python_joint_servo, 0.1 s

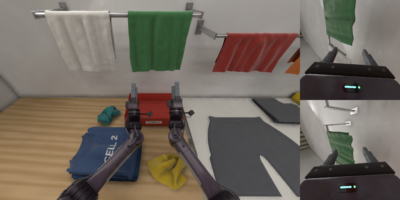R joints 20 4 -26 74 33 37 -76, 684 -137 329, 73 0 69, 69 0 -73, 80. L joints 26 2 -39 67 47 34 -70, 682 85 322, 73 0 68, 68 0 -73, 80. Torso joints 790. Base. Head 0 40. Camera 141 0 690, 76 0 -65, 0 -100 0
right.servo_j([0.357, 0.068, -0.456, 1.289, 0.568, 0.645, -1.335])
right.gripper.move(0.080)
left.servo_j([0.449, 0.039, -0.673, 1.168, 0.820, 0.600, -1.226])
left.gripper.move(0.080)
torso.move(0.790)
base.move(0.000, 0.000, 0.000)
head.move(0.001, 0.698)

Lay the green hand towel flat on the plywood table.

right.servo_j([0.484, 0.008, -0.411, 1.094, 0.566, 0.793, -1.297])
left.servo_j([0.573, -0.069, -0.585, 0.914, 0.828, 0.800, -1.156])
